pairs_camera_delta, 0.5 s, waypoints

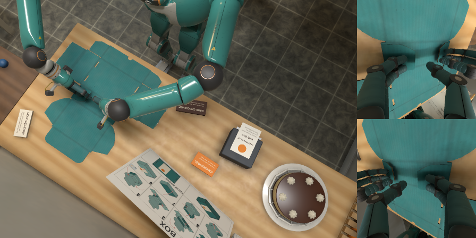R -374 -99 1115, 43 44 79, -72 -36 59, 39, tips 0 -29 146, 12 26 147, -12 27 147. L -286 -46 1101, -42 -8 90, -73 -57 -39, 40, tips 0 29 146, 12 -27 147, -12 -27 147. Base. Camera 1105, -1 -21 -98

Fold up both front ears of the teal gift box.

R: position x=-39 y=-84 z=-40 rotation rx=+0.0 ry=+0.1 rz=+0.1 grip=+1 thumb thumb_x=+0 thumb_y=+0 thumb_z=-1 index index_x=+0 index_y=+1 index_z=+0 middle middle_x=+0 middle_y=+1 middle_z=+0 | L: position x=+58 y=-25 z=-57 rotation rx=+0.0 ry=-0.1 rz=-0.1 grip=+2 thumb thumb_x=+0 thumb_y=+2 thumb_z=+0 index index_x=+0 index_y=-3 index_z=+0 middle middle_x=+0 middle_y=-3 middle_z=-1 | base forward=+0 left=+0 turn_left=+0.0
